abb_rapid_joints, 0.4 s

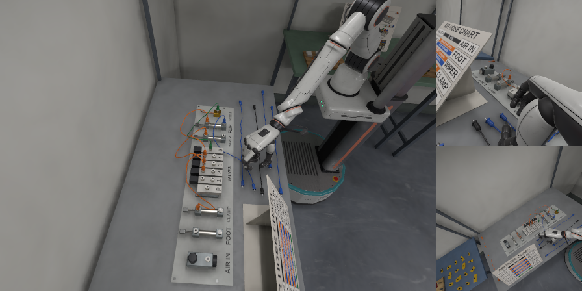R joints -41 38 110 -6 -27 41, 553 512 80, 4 43 -90, 87 43 25, 26, tips 23 33 154, 24 100 156, 9 62 105, -14 57 94, -31 56 84. Torso joints 558. Base. Camera 741 1010 903, -2 -60 -80, -100 -5 6
MoveAbsJ [-40.9,37.7,110.5,-6.1,-27.5,40.6], vmax, fine, tool0;
g_MoveTo 26.4;
Set_thumb [23.1,33.3,154.3];
Set_index [23.6,99.6,156.2];
Set_middle [8.9,62.3,105.4];
Set_ring [-14.2,57.1,93.5];
Set_little [-30.8,55.9,84.2];
Set_torso [558.1];
Set_base [0.0,0.0,0.0];

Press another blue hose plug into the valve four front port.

MoveAbsJ [-46.2,42.5,104.6,9.2,-18.3,46.8], vmax, fine, tool0;
g_MoveTo 26.5;
Set_thumb [23.1,33.3,154.2];
Set_index [23.3,100.0,156.2];
Set_middle [8.9,62.2,105.0];
Set_ring [-14.2,57.1,93.6];
Set_little [-30.3,56.1,83.9];
